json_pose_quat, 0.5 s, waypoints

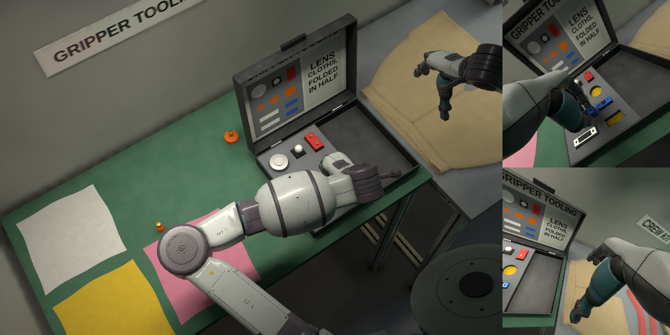R 705 -201 329, 0 0 -100, 100 0 0, 119, tips 21 -14 152, 30 130 154, 6 130 155. L 629 63 105, 0 0 -100, -98 -19 0, 13, tips 21 -41 153, 30 -74 155, 6 -76 154. Base. Camera -17 433 1490, 48 -10 -87, -27 -96 -4
{"right": {"position": [0.705, -0.201, 0.329], "rotation": [0.000, 0.707, 0.707, 0.000], "gripper": 0.119, "thumb": [0.021, -0.014, 0.152], "index": [0.030, 0.130, 0.154], "middle": [0.006, 0.130, 0.155]}, "left": {"position": [0.629, 0.063, 0.105], "rotation": [0.000, -0.771, 0.637, 0.000], "gripper": 0.013, "thumb": [0.021, -0.041, 0.153], "index": [0.030, -0.074, 0.155], "middle": [0.006, -0.076, 0.154]}, "base": [0.000, 0.000, 0.000]}

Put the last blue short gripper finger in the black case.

{"right": {"position": [0.705, -0.201, 0.328]}, "left": {"position": [0.620, 0.012, 0.082], "rotation": [0.000, -0.801, 0.599, 0.001], "gripper": 0.000, "thumb": [0.023, -0.053, 0.150], "index": [0.030, -0.066, 0.152], "middle": [0.006, -0.071, 0.152]}}
